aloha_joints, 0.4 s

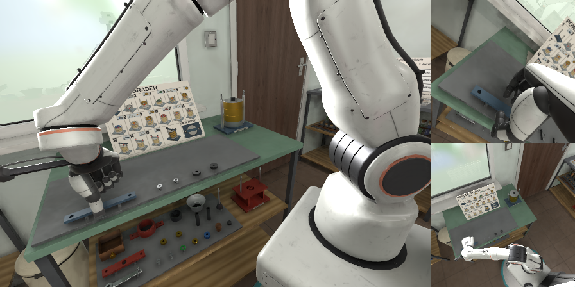R joints -42 24 105 -63 47 82, 583 333 30, 0 0 -100, 96 -26 0, 21, tips 24 37 155, 24 96 156, 9 62 105, -14 57 94, -31 56 84. Torso joints 405. Base. Camera 56 403 392, 63 -64 -43, -73 -68 -6
[-0.730, 0.419, 1.839, -1.104, 0.828, 1.423, 0.15, 0.024, 0.037, 0.155, 0.024, 0.096, 0.156, 0.009, 0.062, 0.105, -0.014, 0.057, 0.094, -0.031, 0.056, 0.084, 0.405, 0.000, 0.000, 0.000]

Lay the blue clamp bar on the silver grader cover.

[-0.730, 0.426, 1.845, -1.114, 0.818, 1.441, 0.15, 0.024, 0.037, 0.155, 0.024, 0.096, 0.156, 0.009, 0.062, 0.105, -0.014, 0.057, 0.094, -0.030, 0.056, 0.084, 0.405, 0.000, 0.000, 0.000]
